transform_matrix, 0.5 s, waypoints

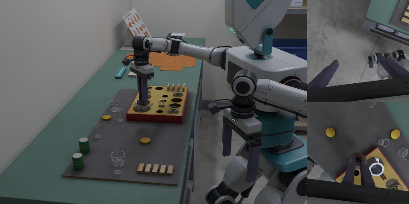R 460 -301 146, 0 0 -100, 25 -97 0, 16. L 366 369 189, 0 0 -100, 0 -100 0, 128. Base. Camera 863 1138 802, -27 -87 -41, -95 31 -3
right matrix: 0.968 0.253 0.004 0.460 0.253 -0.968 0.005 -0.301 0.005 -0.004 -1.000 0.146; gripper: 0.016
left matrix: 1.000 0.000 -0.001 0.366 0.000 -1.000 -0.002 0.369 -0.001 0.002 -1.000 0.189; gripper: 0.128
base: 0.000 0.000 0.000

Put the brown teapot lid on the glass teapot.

right matrix: 0.967 0.253 0.012 0.443 0.253 -0.967 0.007 -0.391 0.014 -0.004 -1.000 0.148; gripper: 0.009
left matrix: 1.000 0.000 0.000 0.366 0.000 -1.000 0.000 0.368 0.000 0.000 -1.000 0.189
